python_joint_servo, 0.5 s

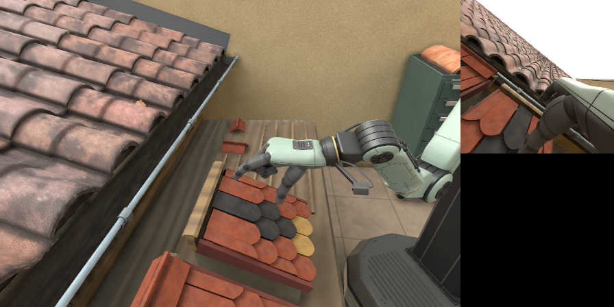R joints -15 24 113 -36 -71 24, 754 60 1074, 56 -21 -80, 76 -27 60, 72, tips 20 -8 148, 20 114 150, 8 53 90, -13 48 79. Torso joints 604. Base. Camera 862 491 1468, -10 -83 -55, -98 18 -10
arm.servo_j([-0.270, 0.421, 1.965, -0.635, -1.233, 0.424])
arm.gripper.move(0.072)
arm.move_thumb(0.020, -0.008, 0.148)
arm.move_index(0.020, 0.114, 0.150)
arm.move_middle(0.008, 0.053, 0.090)
arm.move_ring(-0.013, 0.048, 0.079)
torso.move(0.604)
base.move(0.000, 0.000, 0.000)

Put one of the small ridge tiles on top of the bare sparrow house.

arm.servo_j([-0.263, 0.467, 2.077, -0.555, -1.520, 0.325])
arm.gripper.move(0.047)
arm.move_thumb(0.020, 0.010, 0.149)
arm.move_index(0.020, 0.094, 0.150)
